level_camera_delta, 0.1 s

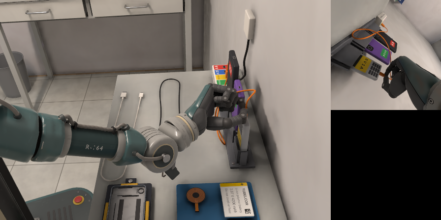R 145 449 549, 100 -3 0, 0 -10 100, 0, tips 17 40 106, 19 53 109, 7 45 63, -10 43 56, -22 41 51. Base. Camera 597, -4 63 78, 100 6 0

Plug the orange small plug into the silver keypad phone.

R498501499500500500502t501491500i499511499m500498511r500498508l501497506 B500500500
